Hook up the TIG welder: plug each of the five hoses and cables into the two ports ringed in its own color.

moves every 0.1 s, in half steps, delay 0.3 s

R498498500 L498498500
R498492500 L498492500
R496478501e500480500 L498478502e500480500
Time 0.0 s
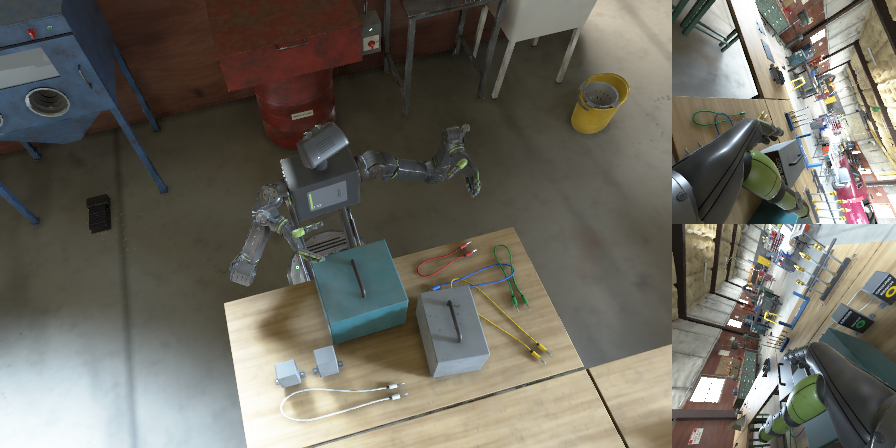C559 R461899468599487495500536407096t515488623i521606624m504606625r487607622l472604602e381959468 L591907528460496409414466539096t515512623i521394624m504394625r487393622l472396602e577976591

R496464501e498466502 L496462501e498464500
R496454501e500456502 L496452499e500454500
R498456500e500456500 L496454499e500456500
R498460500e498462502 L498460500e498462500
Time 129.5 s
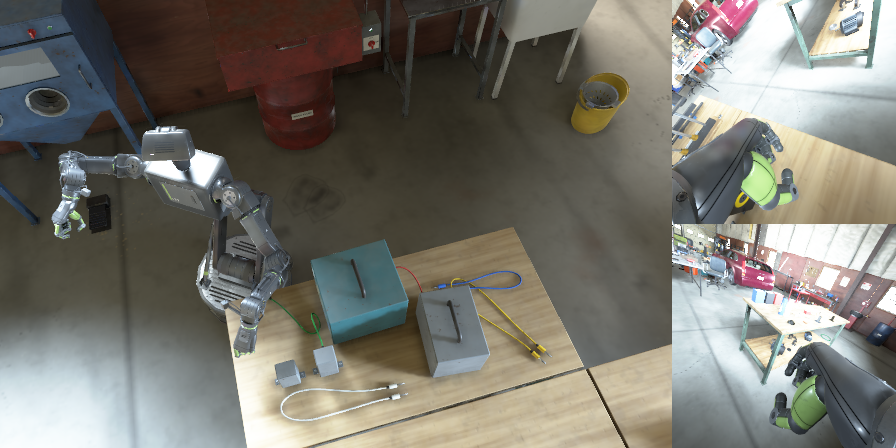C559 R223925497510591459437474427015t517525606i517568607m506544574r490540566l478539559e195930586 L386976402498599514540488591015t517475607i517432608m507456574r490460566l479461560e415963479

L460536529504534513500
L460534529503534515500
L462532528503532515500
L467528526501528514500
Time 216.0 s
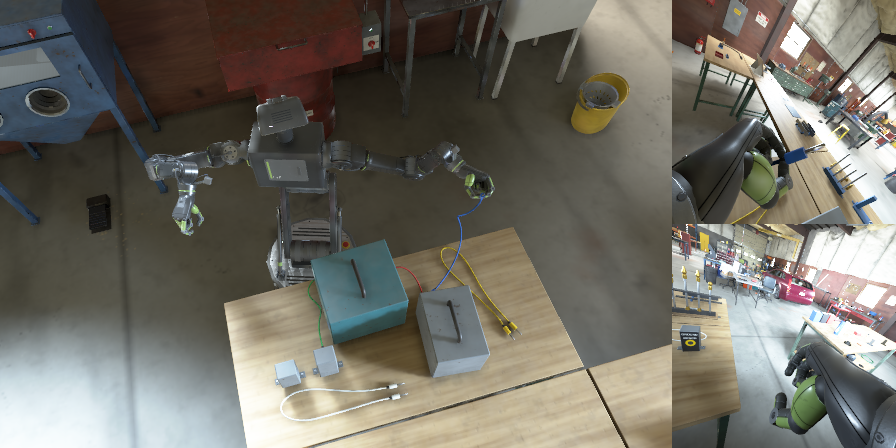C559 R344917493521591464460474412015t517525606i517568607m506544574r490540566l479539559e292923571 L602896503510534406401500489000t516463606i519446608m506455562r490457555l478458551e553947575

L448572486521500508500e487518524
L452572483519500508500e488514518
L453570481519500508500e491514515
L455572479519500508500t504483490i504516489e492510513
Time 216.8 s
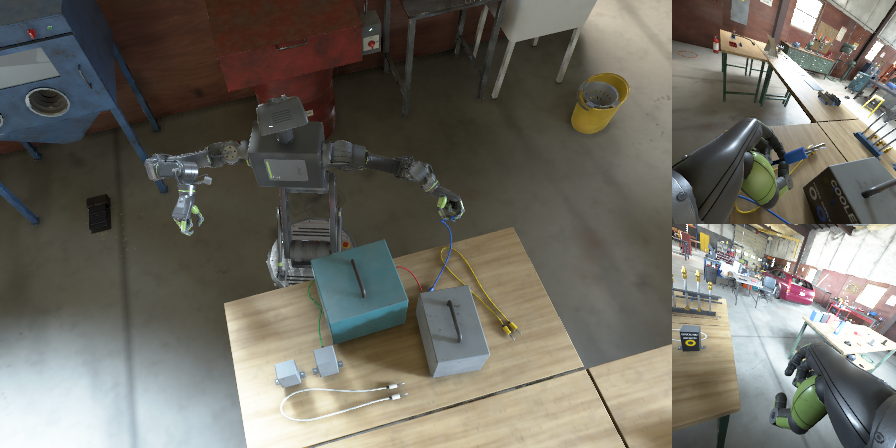C559 R344917493521591464460474412015t517525606i517568607m506544574r490540566l479539559e292923571 L581928499508558419401494486000t516463606i519446608m506455562r490457555l478458551e546958584

L478576467519504510500e507492495
L484572466519504510500t502489494i500511493
L492544480513502505500t503487493i501512492
L497512493t503485492i501514491
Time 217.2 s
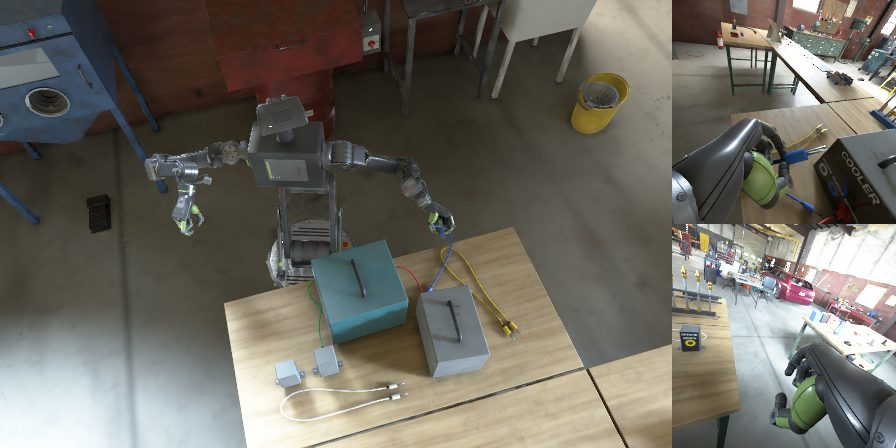C559 R343917493521591464460474412015t517525606i517568607m506544574r490540566l479539559e292923571 L573945493504570428402490486000t516464606i521446609m506455562r490457555l478458551e546959585

L500498502500500500500t503486492i502513491
Lt503491496i502509495
hold
L498498500
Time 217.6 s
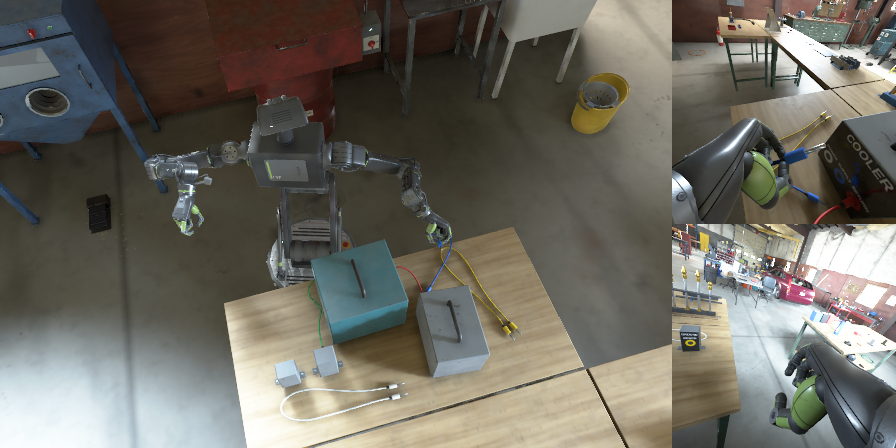C559 R344917493521591464460474412015t517525606i517568607m506544574r490540566l479539559e292923571 L572954490501575434402488486000t516464606i519446608m506455562r490457555l478458551e547957583

hold
hold
hold
B499495502
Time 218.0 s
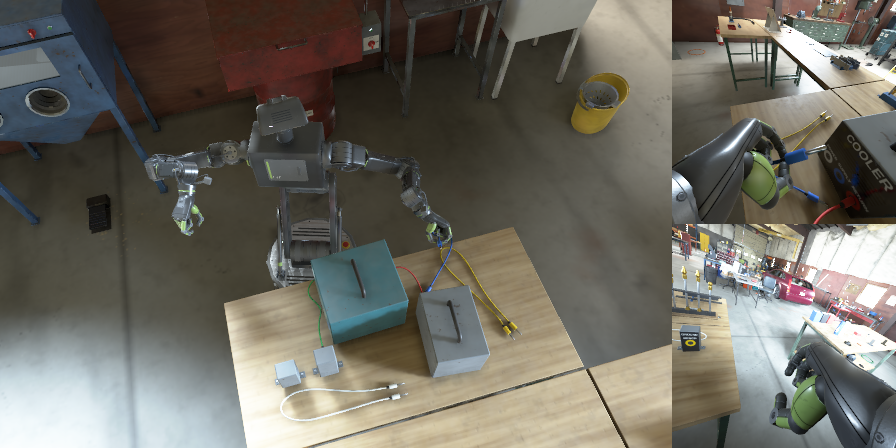C559 R344917493521591464460474412015t517525606i517568607m506544574r490540566l479539559e292923571 L572954490501575434402488486000t516464607i520446609m506455562r490457555l478458551e547957583

B497486505
B494474509
B491463513
L489490506 B489453516
B488446519
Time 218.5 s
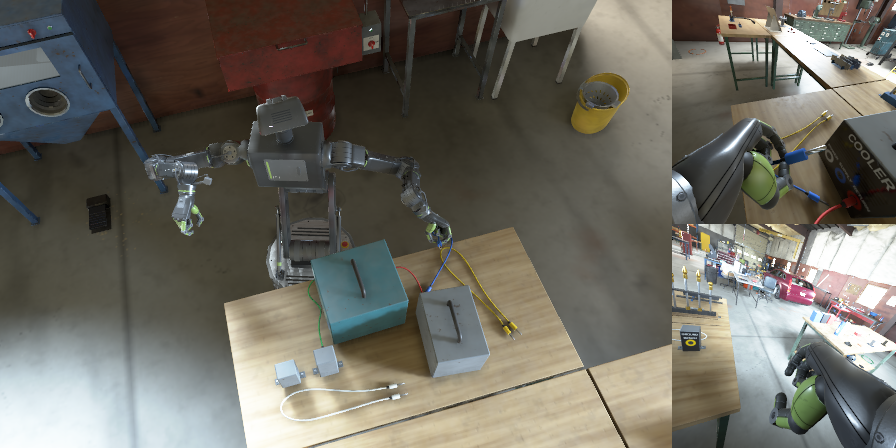C559 R343917493521591464460474412015t517525606i517568607m506544574r490540566l479539559e290923571 L571955491501575434402488485000t516464607i520446609m506455562r490457555l478458551e545957585

B487442520
B486439521
B487440521
B488442521
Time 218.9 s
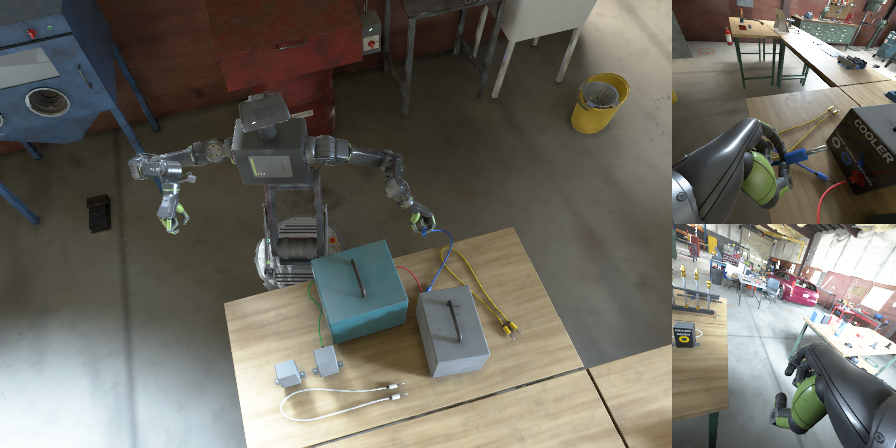C559 R327917496523591465464474410015t517525606i517568607m506544574r490540566l479539559e272923572 L555954504504575434403488481000t516464607i520446609m506455562r490457555l478458551e526957596

B488448519
B489454516
B492463513
B494474509
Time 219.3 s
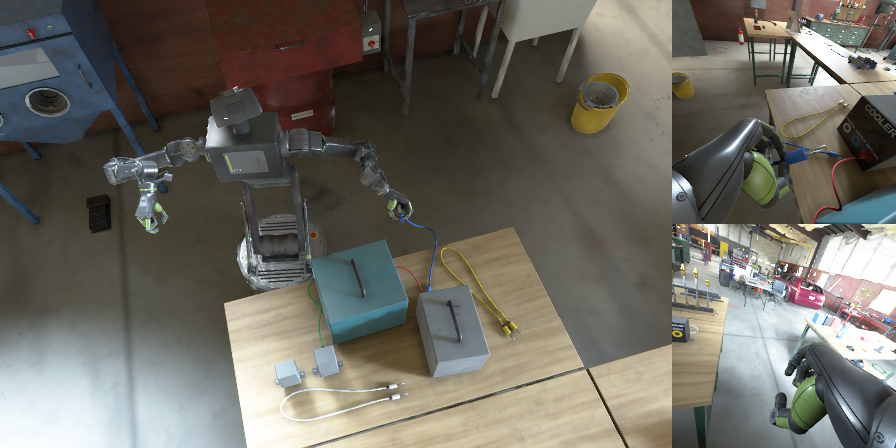C559 R307917497525591466470474408015t517525606i517568607m506544574r490540566l479539559e248923568 L535954520508575434404488474000t516464607i520446609m506455562r490457555l478458551e500957610

B497486505
hold
hold
hold
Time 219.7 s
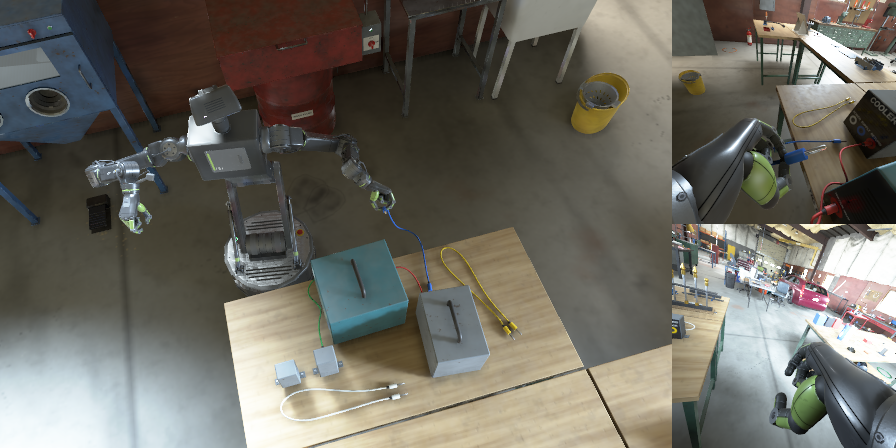C559 R294918497527591467474474407015t517525606i517568607m506544574r490540566l479539559e232923565 L520953530511575434405489471000t516464607i520446609m506455562r490457555l478458551e482957618

hold
hold
hold
hold
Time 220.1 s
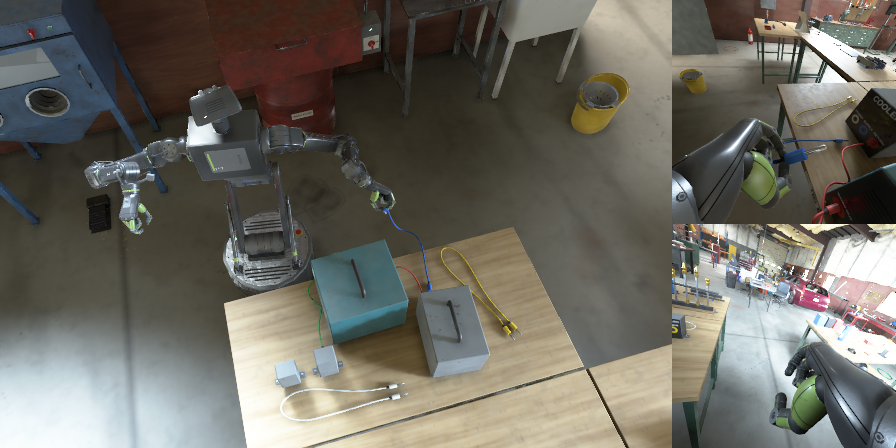C559 R295917497526591468474474407015t517525606i517568607m506544574r490540566l479539559e232923565 L521954530511575435405488470000t516464607i520446609m506455562r490457555l478458551e481957618

hold
hold
hold
hold
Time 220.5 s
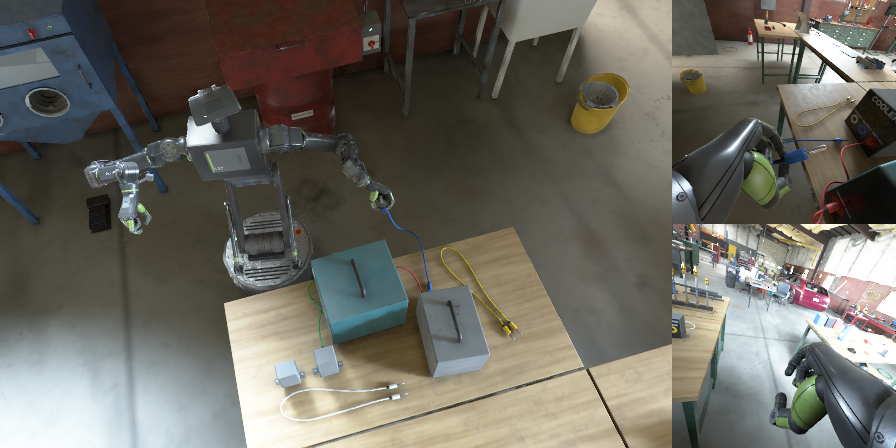C559 R294917497527591468474474407015t517525606i517568607m506544574r490540566l479539559e231923565 L520954530511575434405488470000t516464607i520446609m506455562r490457555l478458551e481957618

L489506496502502500500
L478518490506504499500
L465536481510506500500
L454550475514508501500
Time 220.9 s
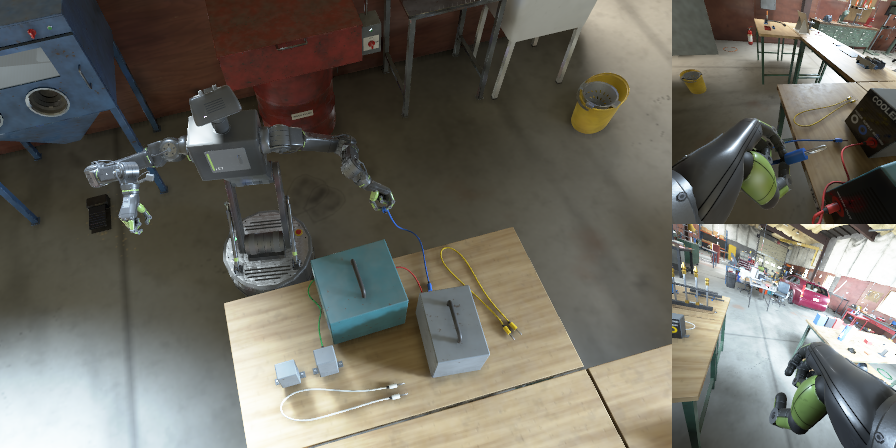C559 R295917497526591468474474407015t517525606i517568607m506544574r490540566l479539559e231923565 L520954530511575434405488470000t516464607i520446609m506455562r490457555l478458551e481957618

L450554472516508499500e512484488
L448554472518508499500e517478483
L446556472518510501500t502489495i500510494e519478477
L449556470516508501500e518480469
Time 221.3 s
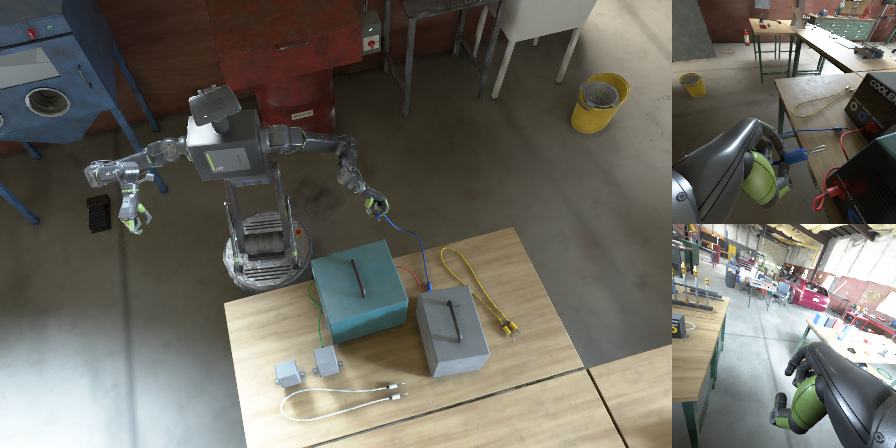C559 R294917497526591467474474407015t517525606i517568607m506544574r490540566l479539559e231923565 L513962526509579440404490474000t516464607i520446609m506455562r490457555l478458551e482957617

L451560470514504501500t503487493i500512492e516484458
L455560471514498503500t504486492i500513491
L459562468513494505500t504484491i500515490
L464560463511492504500t504483490i502516489
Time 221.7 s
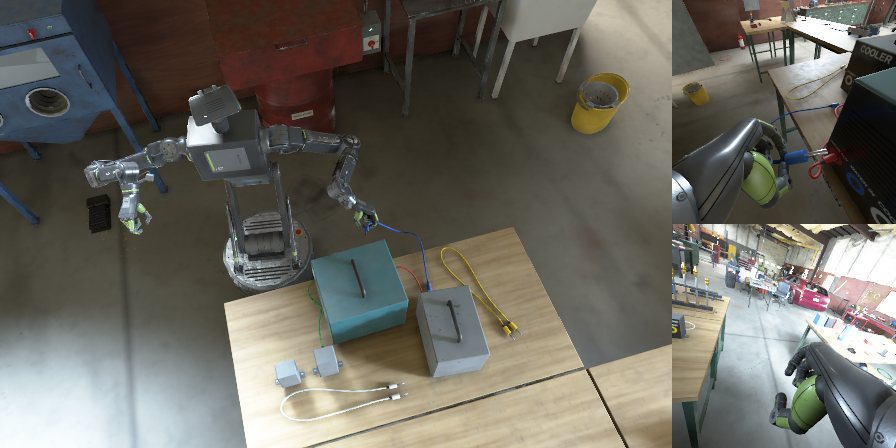C559 R294917497526591468474474407015t517525606i517568607m506544574r490540566l479539559e231923565 L502975520506587450403494478000t515463607i522446609m506455562r490457555l478458551e486952612

L474554463508494501500
L484544466504498501500t504488494i502512493
L490530476t504491496i502509495
L495518485
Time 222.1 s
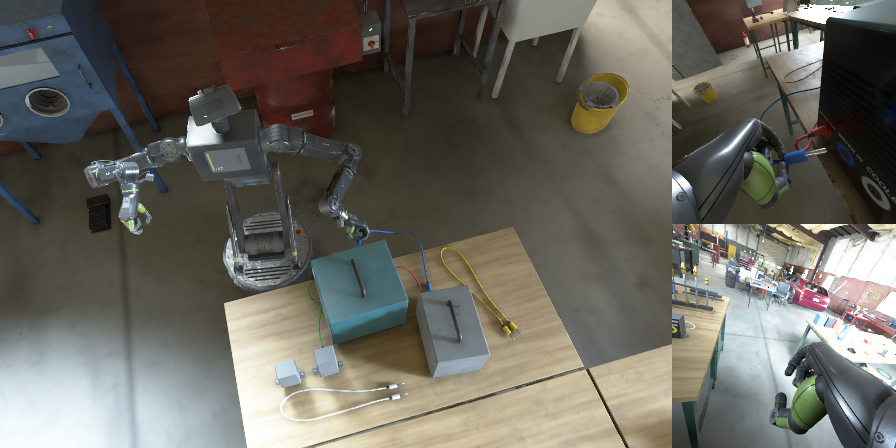C559 R294917497526591468474474407015t517525606i517568607m506544574r490540566l479539559e231923565 L494988513506591459404494473000t515463606i519446608m506455562r490457555l478458551e486955599

L499508494
hold
hold
hold
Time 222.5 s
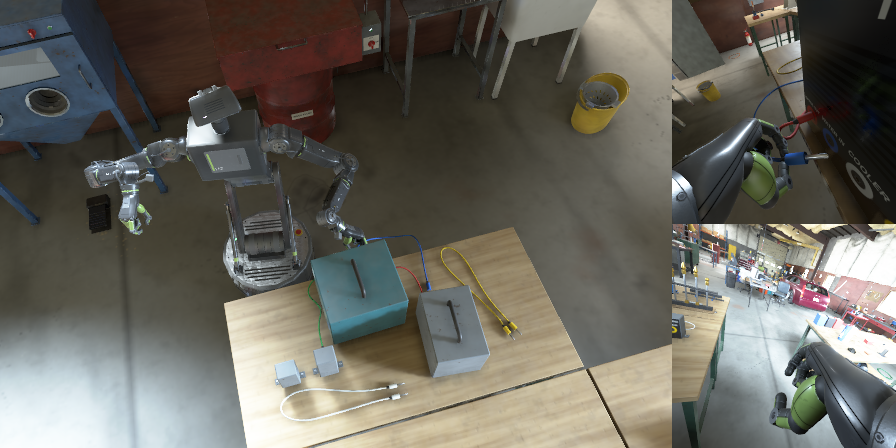C559 R294917497526591468474474407015t517525606i517568607m506544574r490540566l479539559e231923565 L492996507506592461404495472000t515463606i524446609m506455562r490457555l478458551e482961593

hold
hold
hold
L502498502
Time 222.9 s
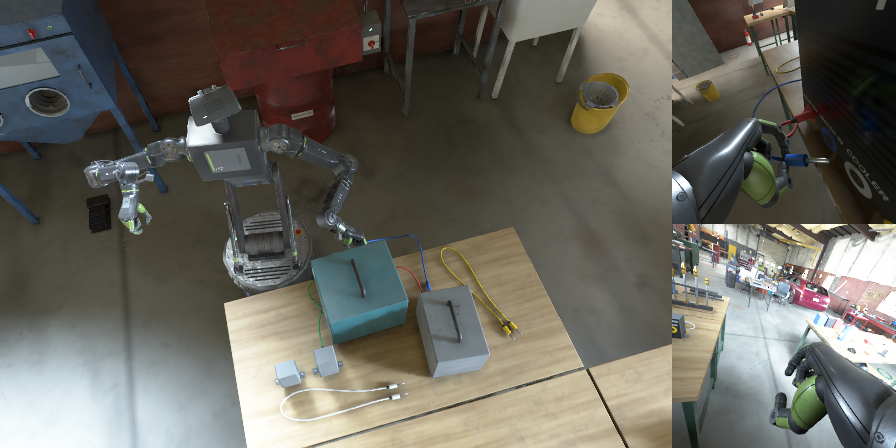C559 R294917497526591468474474407015t517525606i517568607m506544574r490540566l479539559e231923565 L492997507506592461404495472000t515463606i525447609m506455562r490457555l478458551e482961593

L504498503
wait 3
L500502500497488504500
L502506498495478505500
L503508496493474507500
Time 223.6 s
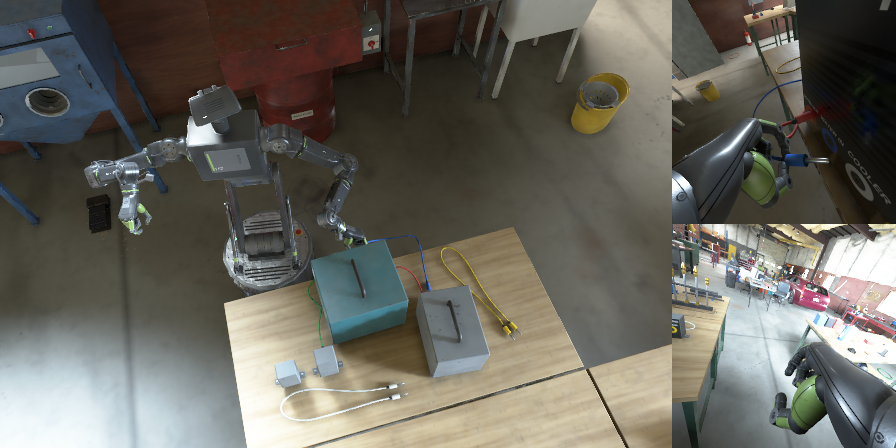C559 R294917497526591468474474407015t517525606i517568607m506544574r490540566l479539559e231923565 L493997507506592461404495472000t515463606i525447609m506455562r490457555l478458551e482961593

L503510496493474507500e485516481
L503508496493474507500
L503508496495474507500
L503508496493474507500
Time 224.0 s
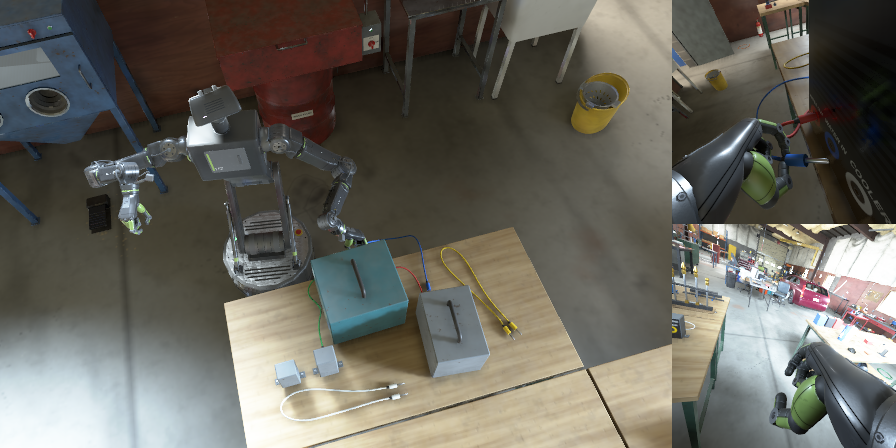C559 R294917497526591468474474407015t517525606i517568607m506544574r490540566l479539559e231923565 L493998506508591459409490460000t515463606i525447609m506455562r490457555l478458551e479964590

L502508498493476507500
L502504500495486503500
L502502502500494502500t503489494i496510494
Lt504487493i497511493
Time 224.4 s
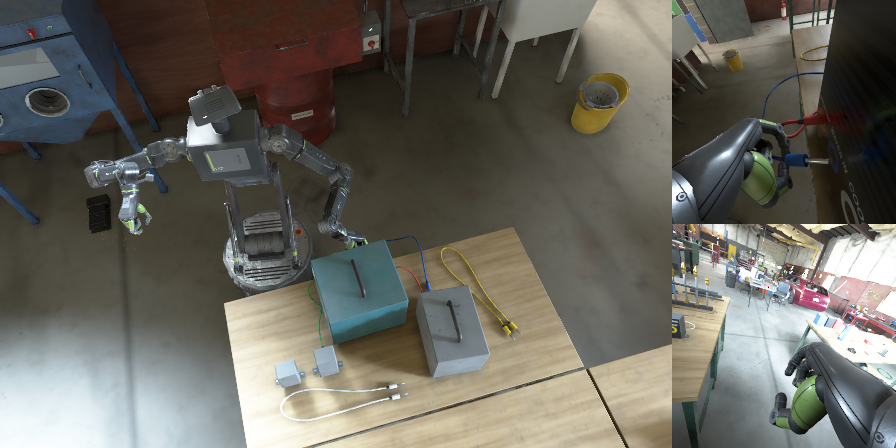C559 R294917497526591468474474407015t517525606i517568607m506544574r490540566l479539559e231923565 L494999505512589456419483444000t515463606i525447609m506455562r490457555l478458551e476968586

Lt504485492i498513491
Lt504489494i500511493
Lt504491495i502510494
hold
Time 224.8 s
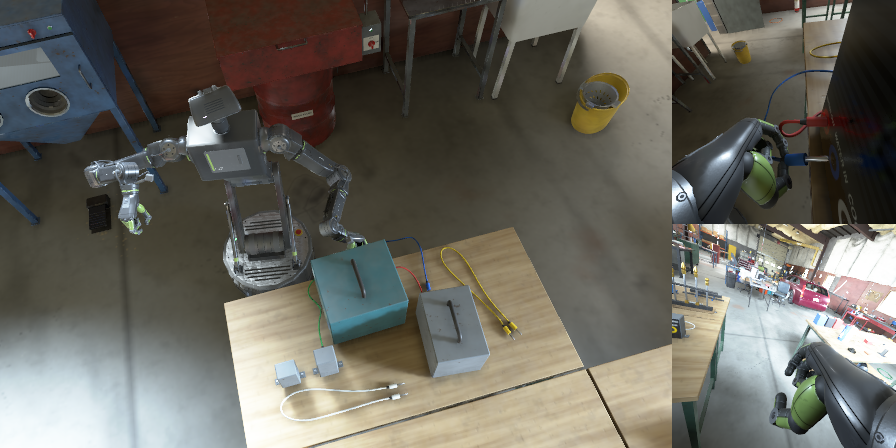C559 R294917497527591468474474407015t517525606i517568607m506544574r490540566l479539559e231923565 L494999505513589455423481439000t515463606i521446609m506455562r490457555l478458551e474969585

hold
Lt504490495
Lt504488494i498511493
Lt504486492i498513491
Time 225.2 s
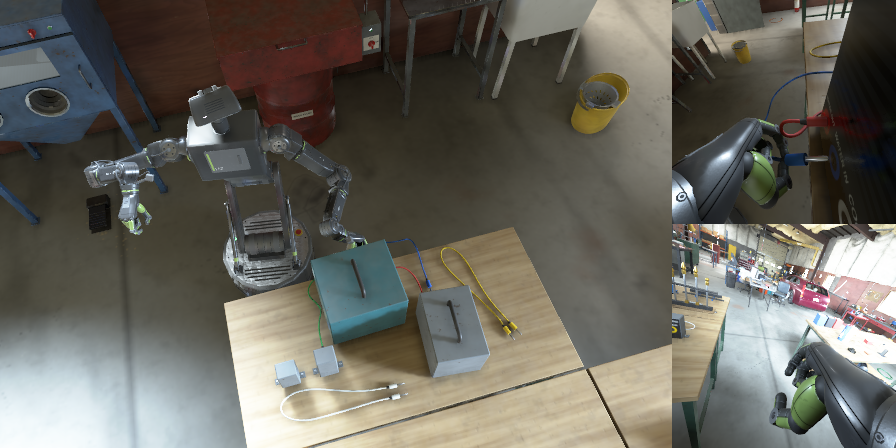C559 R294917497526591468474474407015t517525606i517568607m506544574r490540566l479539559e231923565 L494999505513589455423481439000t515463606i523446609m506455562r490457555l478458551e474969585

hold
Lt504490496i502510494
L500496502t504491496
hold
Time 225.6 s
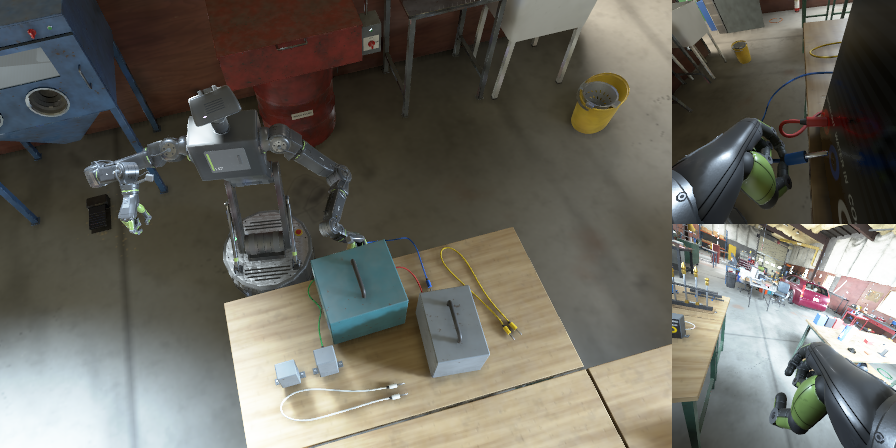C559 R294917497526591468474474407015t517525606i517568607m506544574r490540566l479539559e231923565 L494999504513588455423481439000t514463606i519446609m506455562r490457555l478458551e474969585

hold
hold
hold
L486494497
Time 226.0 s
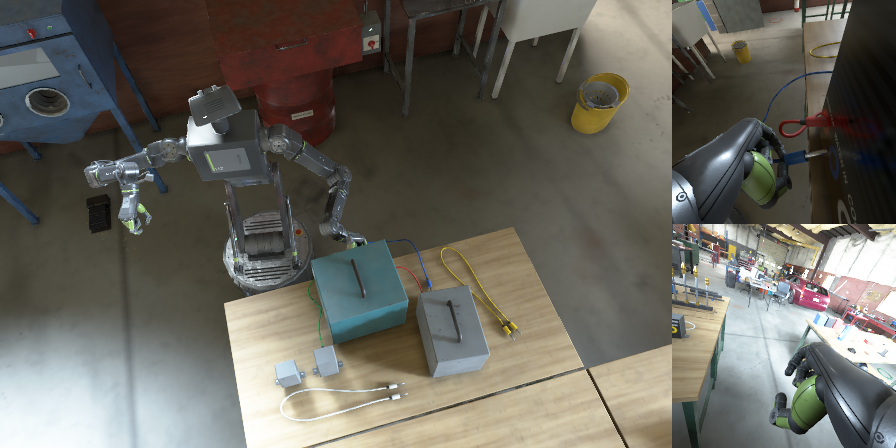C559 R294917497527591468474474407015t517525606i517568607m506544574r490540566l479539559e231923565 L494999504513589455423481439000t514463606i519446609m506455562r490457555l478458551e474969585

L475490493
L481492494
L492496501
hold
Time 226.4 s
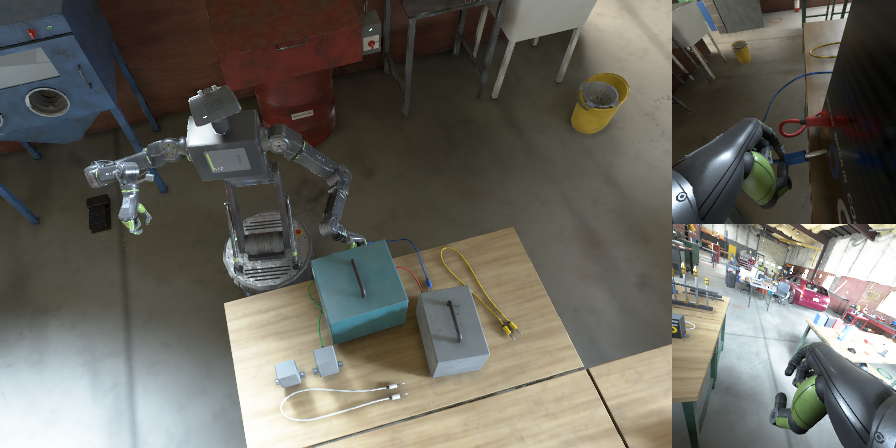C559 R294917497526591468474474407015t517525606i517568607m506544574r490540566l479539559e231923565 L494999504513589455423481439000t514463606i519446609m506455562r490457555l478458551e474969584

hold
hold
hold
hold
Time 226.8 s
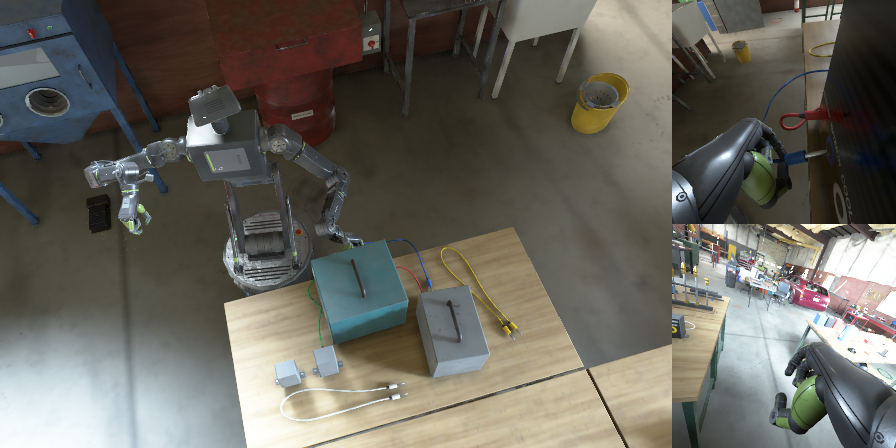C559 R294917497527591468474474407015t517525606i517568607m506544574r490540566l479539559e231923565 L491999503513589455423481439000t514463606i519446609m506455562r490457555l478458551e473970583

hold
L500496498
L501496496
L503500496
L504506499
L504508501
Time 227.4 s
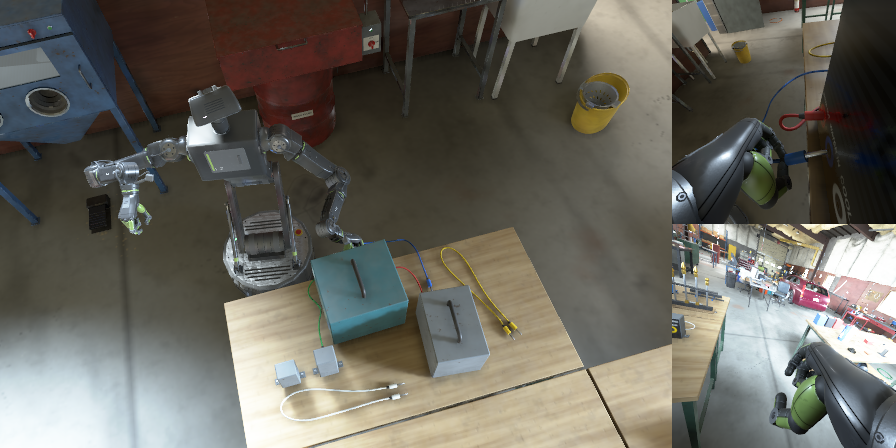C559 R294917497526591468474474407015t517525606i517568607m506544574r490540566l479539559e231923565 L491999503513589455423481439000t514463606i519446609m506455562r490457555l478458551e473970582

L504510501
L504508501
L504508501
L502504498
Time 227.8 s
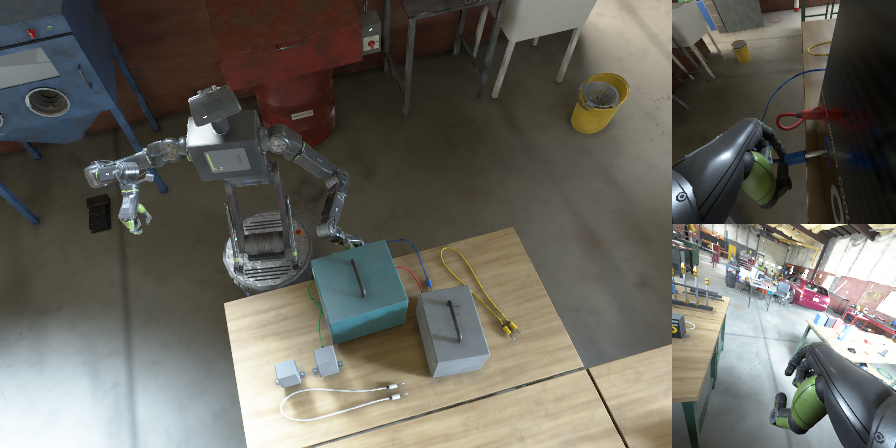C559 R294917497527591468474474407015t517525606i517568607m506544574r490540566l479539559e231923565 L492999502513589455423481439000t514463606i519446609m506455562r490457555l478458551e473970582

L500500498
L500496498
L500496498
L500496498
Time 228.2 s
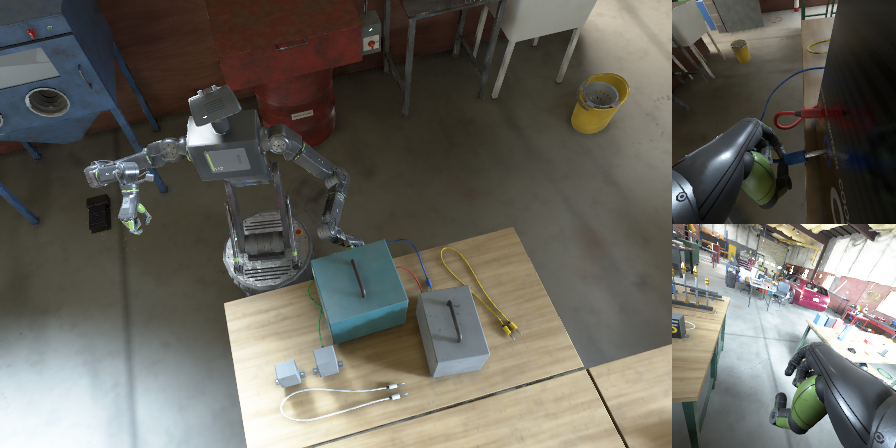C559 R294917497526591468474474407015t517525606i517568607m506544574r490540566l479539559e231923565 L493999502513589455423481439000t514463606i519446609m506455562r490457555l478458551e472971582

hold
hold
hold
hold
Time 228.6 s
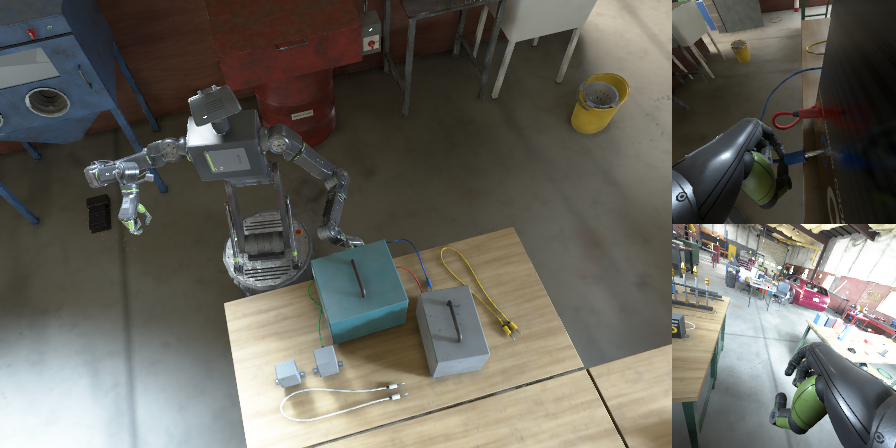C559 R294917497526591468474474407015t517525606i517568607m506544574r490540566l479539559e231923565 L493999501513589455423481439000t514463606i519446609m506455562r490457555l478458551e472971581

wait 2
L500498500
hold
Lt504490495
Lt505488494i503512492
Lt505486492i503514490
L500496500t505483491i504516489
L504488501498502500500t505482489i504517487
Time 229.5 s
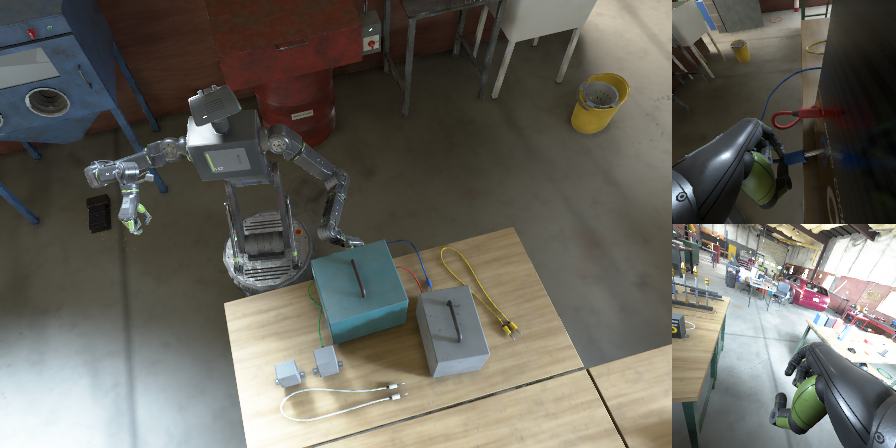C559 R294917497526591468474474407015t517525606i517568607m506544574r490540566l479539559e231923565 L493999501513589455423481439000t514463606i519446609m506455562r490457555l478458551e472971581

L508480499498504500500t506481489i504518487
L511476498498506500500
L513474496496508497500e517484507
L511476494493510497500e518482512
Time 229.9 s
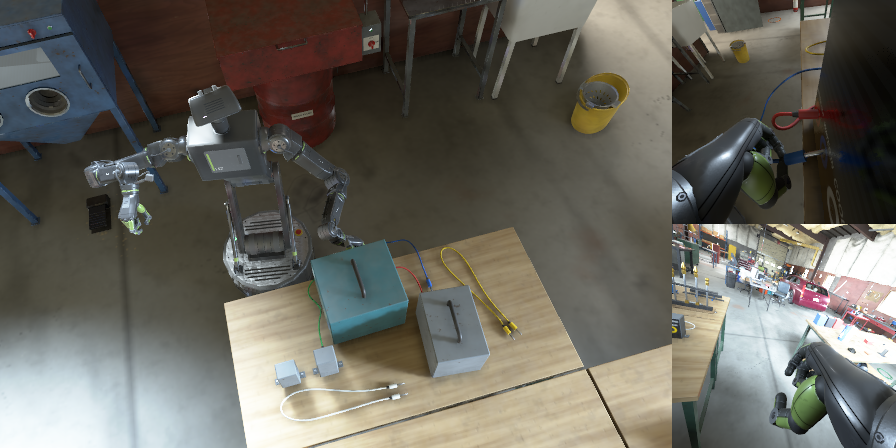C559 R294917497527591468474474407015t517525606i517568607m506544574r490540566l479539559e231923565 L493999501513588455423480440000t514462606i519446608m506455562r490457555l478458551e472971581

L510480492492514499500
L508488491494516499500
L506490491493516497500
L505492487491516496500
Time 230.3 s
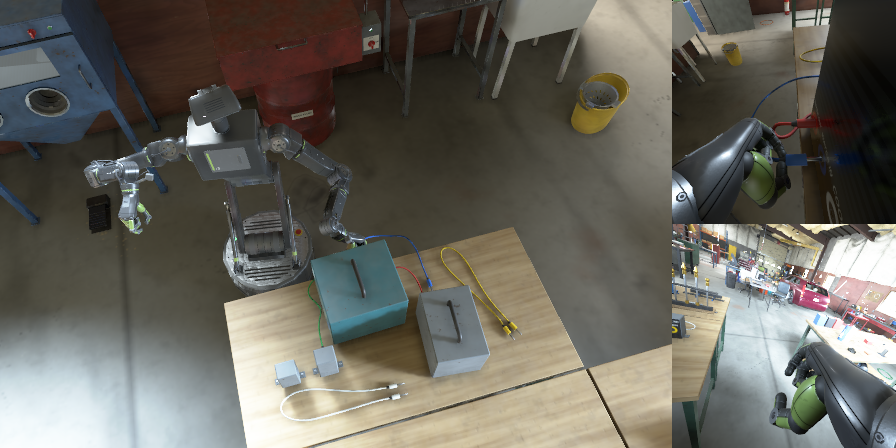C559 R294917497527591467474474407015t517525606i517568607m506544574r490540566l479539559e231923565 L495998501511587451419480445000t513462605i519446609m506455562r490457555l478458551e475968584

L503494484492516499500
L503496486494510499500
hold
hold
